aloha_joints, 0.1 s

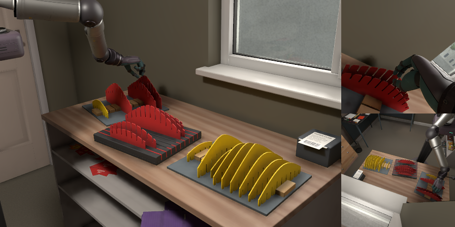R joints 22 100 55 74 9 -54 -63, 736 84 160, 44 -7 -90, 89 -14 44, 9, tips 15 35 124, 24 59 125, 7 59 125, -10 41 65, -21 39 59. Torso joints 931. Base. Camera -291 -1329 632, 61 70 -37, 74 -67 -4
[0.388, 1.747, 0.956, 1.285, 0.150, -0.951, -1.096, 0.09, 0.015, 0.035, 0.124, 0.024, 0.059, 0.125, 0.007, 0.059, 0.125, -0.010, 0.041, 0.065, -0.021, 0.039, 0.059, 0.931, 0.000, 0.000, 0.000]

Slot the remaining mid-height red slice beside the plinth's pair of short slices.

[0.368, 1.801, 0.939, 1.221, 0.106, -0.926, -1.056, 0.09, 0.015, 0.035, 0.124, 0.024, 0.058, 0.125, 0.007, 0.058, 0.125, -0.010, 0.041, 0.066, -0.021, 0.039, 0.059, 0.931, 0.000, 0.000, 0.000]
